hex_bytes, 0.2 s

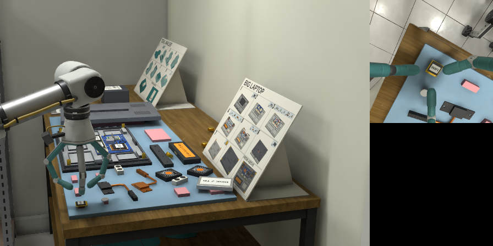R -244 514 1171, 0 100 0, -27 0 96, 39, tips 0 -26 167, 23 13 167, -22 13 168. Base. Camera 553, 0 27 96, 100 -1 0

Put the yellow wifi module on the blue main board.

80A80A86C800800800C6A800800800800800800800800800800800800
